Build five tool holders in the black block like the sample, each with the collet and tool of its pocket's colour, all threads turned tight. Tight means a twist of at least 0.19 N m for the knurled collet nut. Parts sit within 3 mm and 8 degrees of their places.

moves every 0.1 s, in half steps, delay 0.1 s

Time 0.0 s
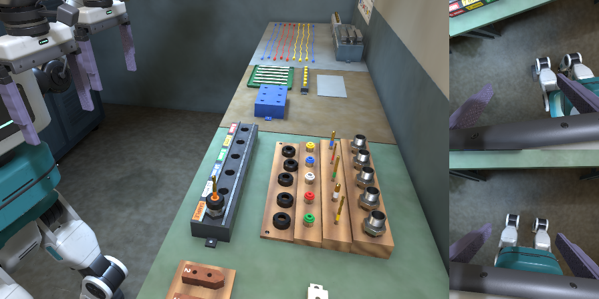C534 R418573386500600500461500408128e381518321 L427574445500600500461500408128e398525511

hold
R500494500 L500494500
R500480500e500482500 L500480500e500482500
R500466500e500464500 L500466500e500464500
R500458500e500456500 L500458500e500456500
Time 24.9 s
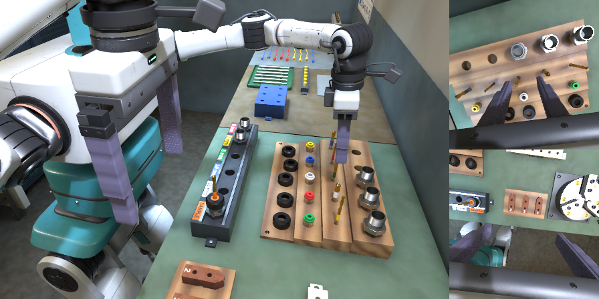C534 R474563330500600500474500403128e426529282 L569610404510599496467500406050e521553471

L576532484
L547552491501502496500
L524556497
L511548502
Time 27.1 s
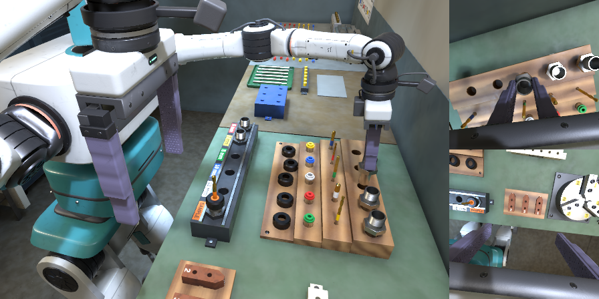C534 R474563330500600500474500403128e426529282 L583611401512599496465500406031e520554455

L431432524
L413464536
L403490543
L397508546
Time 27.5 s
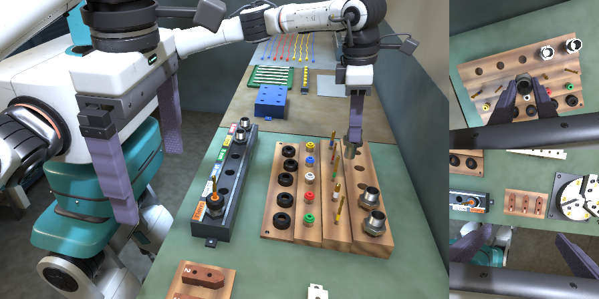C534 R474563330500600500474500403128e426529282 L569596406513599496466501406031e520547470

L397516546
L397520546
L397522546
L398522547e476508568
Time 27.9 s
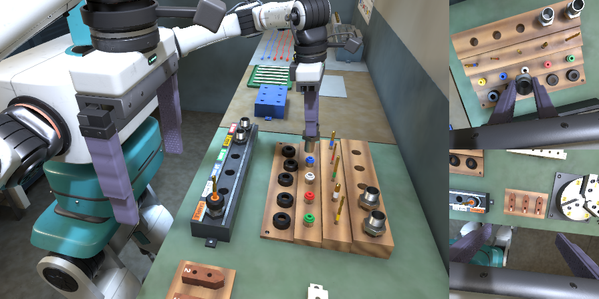C534 R474563330500600500474500403128e426529282 L547598416513599496465501406031e517549489

L398522547e474506564
L398522547e473506559
L398524544e473508554
L398524544e473508547
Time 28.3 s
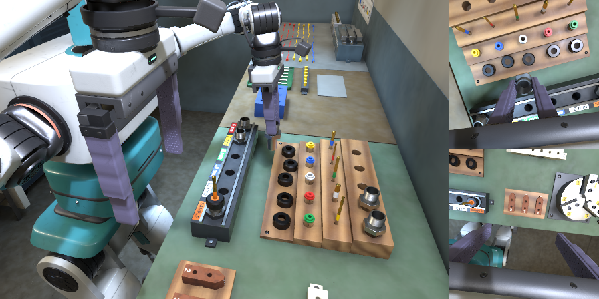C534 R474563330500600500474500403128e426529282 L525603427513599496465500406031e511550503

L408526537e478510540
L430530525e485510526
L455526513
L479512505
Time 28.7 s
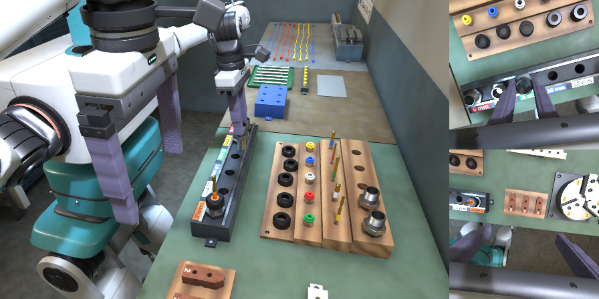C534 R474563330500600500474500403128e426529282 L505610435513599496465500406031e506553512

L496502499499500502500
L498498499
hold
L498506499
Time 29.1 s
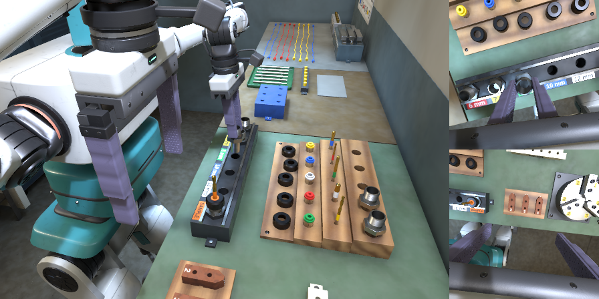C534 R474563330500600500474500403128e426529282 L504611435512599495466500406031e506553512

L501524498500498500500
L501542498
L500550500
L500546500
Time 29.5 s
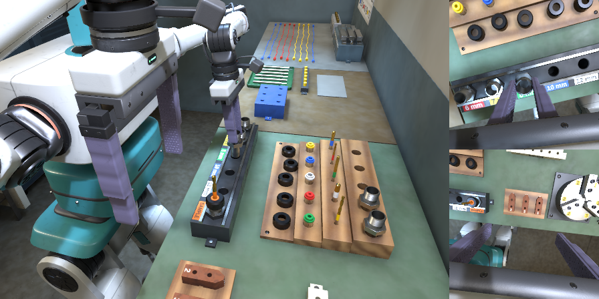C534 R474563330500600500474500403128e426529282 L504618435512599495466500406031e506557512

L500538500
L500528500500500500513
L498514499
hold
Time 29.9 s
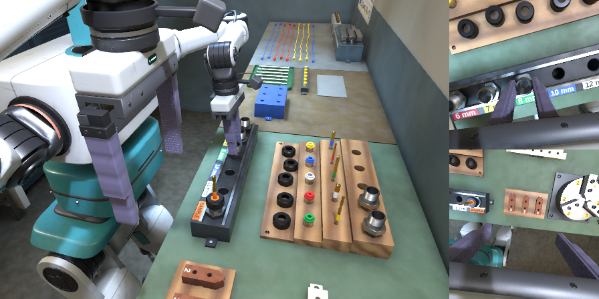C534 R474563330500600500474500403128e426529282 L504625435512599495466500406031e506561512

hold
hold
L499500502
hold
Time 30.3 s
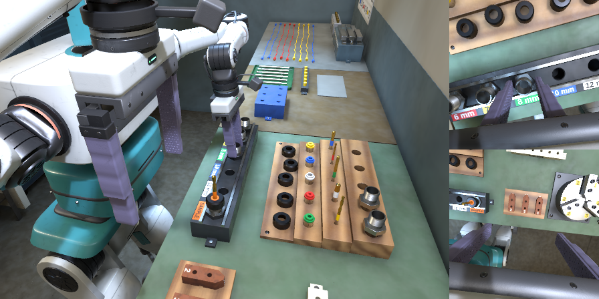C534 R474563330500600500474500403128e426529282 L504626435512599495466500406044e507561512

hold
hold
L500478500
L504456498501502498500
L520450482499504497500e508470484
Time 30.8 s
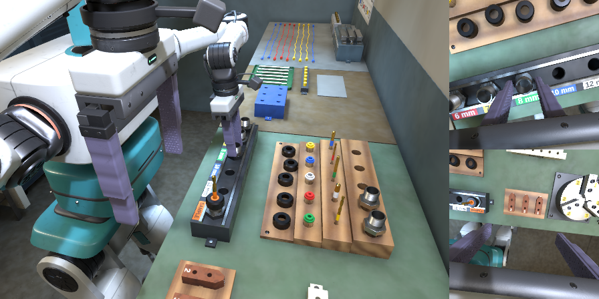C534 R474563330500600500474500403128e426529282 L504624435512599495466500406044e506560512

L537458467498504499506e515474474
L559472448498506499500e526486457
L575484435499506497500e534490443
L582490428499506497500
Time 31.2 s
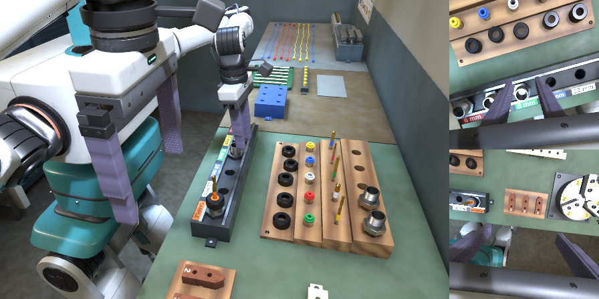C534 R474563330500600500474500403128e426529282 L512615428513599494463500407044e510555507

L584490426499506497500
L584490426498506496500
L584490426498506496500
L584490426498506496500
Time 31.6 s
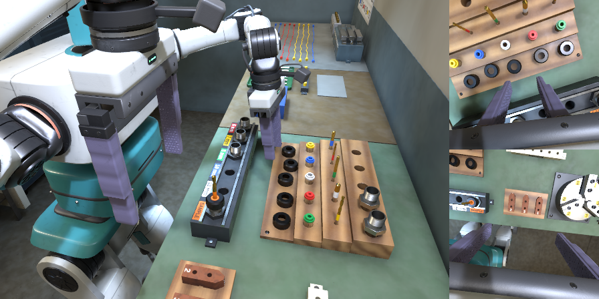C534 R474563330500600500474500403128e426529282 L530612412514599494459500409050e517554491

L585490427498506496500
L587490428498506496500
L587492431497506493500
L592496439497506493500
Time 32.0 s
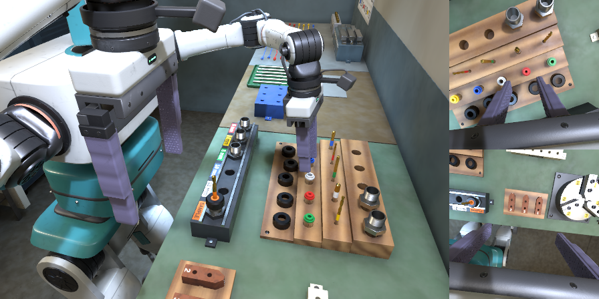C534 R474563330500600500474500403128e426529282 L548610396515599492455500411050e520553474

L600500449498506496500
L602508463498506496500
L598518472499504494500
L574536483499504494500
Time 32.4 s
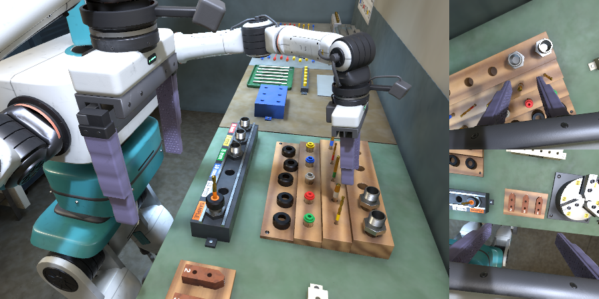C534 R474563330500600500474500403128e426529282 L568610385516598490451499413050e520554456

L544552491
L521554497
L508546498
L503528499
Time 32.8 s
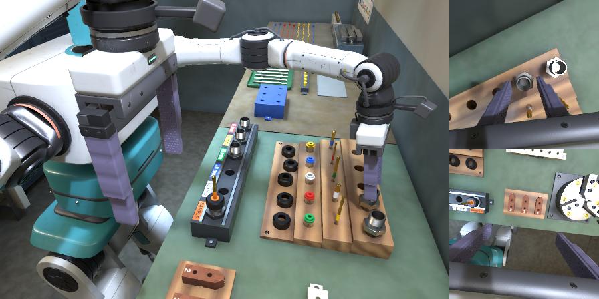C534 R474563330500600500474500403128e426529282 L579619383517598490449500414050e519559447

hold
hold
L500500500
L500500500500500500473
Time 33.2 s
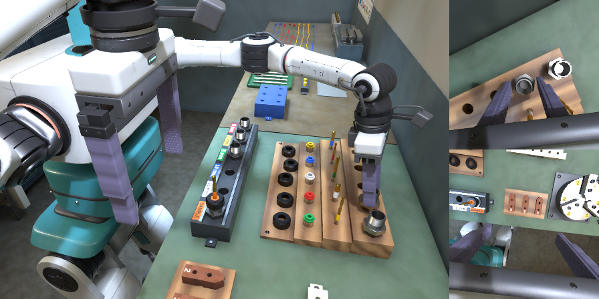C534 R474563330500600500474500403128e426529282 L579623382518598489449500414050e519561447

hold
hold
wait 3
L500496500
L500476500
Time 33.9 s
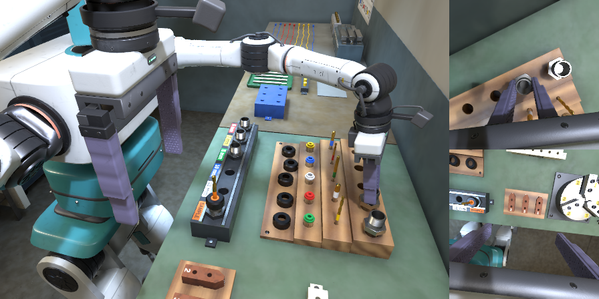C534 R474563330500600500474500403128e426529282 L579623382518598489449500414030e519561447

L500448500500500500490
L493416500
L483396503
L462398510
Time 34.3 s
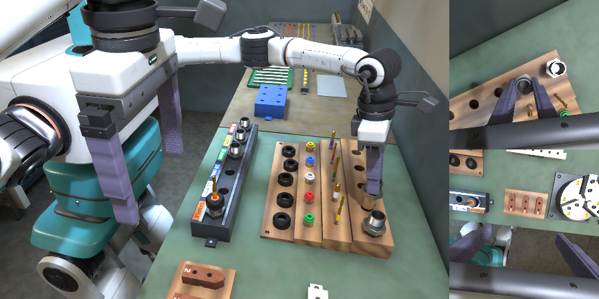C534 R474563330500600500474500403128e426529282 L579613383518598490449500414030e518556447

L439418519
L419452530
L407482538
L399502546
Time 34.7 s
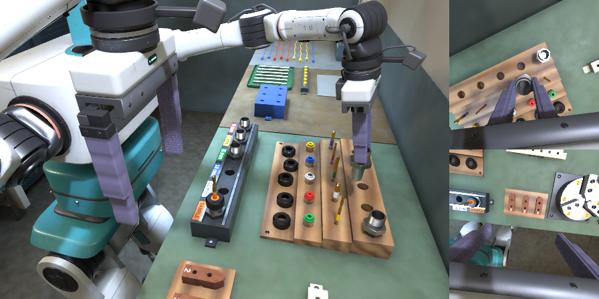C534 R474563330500600500474500403128e426529282 L567596386519598490449500414030e519547458

L397512546
L397518546
L398522547e492504565
L398522547e490502561
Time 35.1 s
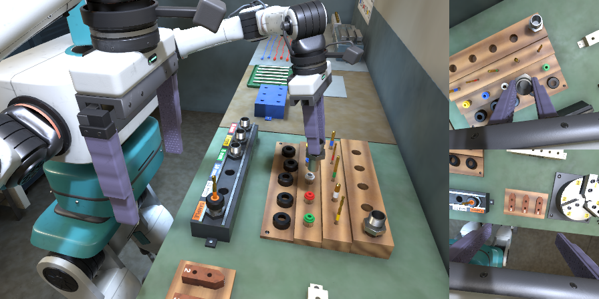C534 R474563330500600500474500403128e426529282 L542598398519598489449500414030e519548479

L397522549e489502553
L397522546
L397522546
L399524546
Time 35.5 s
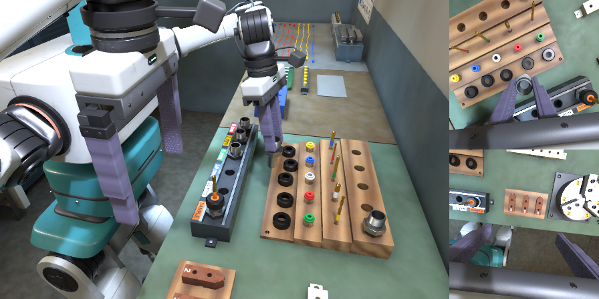C534 R474563330500600500474500403128e426529282 L523603407519598489449500414030e517549488

L403526543
L421528531
L443528517
L468518508
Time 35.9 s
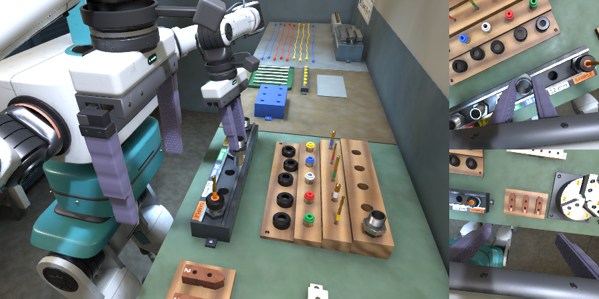C534 R474563330500600500474500403128e426529282 L504608415519598489449500414030e515550493

L489506502
hold
hold
L500518500500498500500e500502500
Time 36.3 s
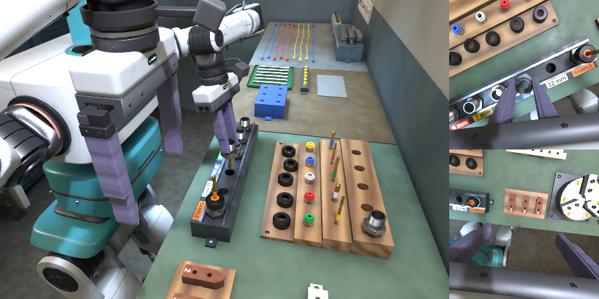C534 R474563330500600500474500403128e426529282 L500611416518598490449500414030e516551493

L500538500
L500548500500498500500
L498548499
L500544500
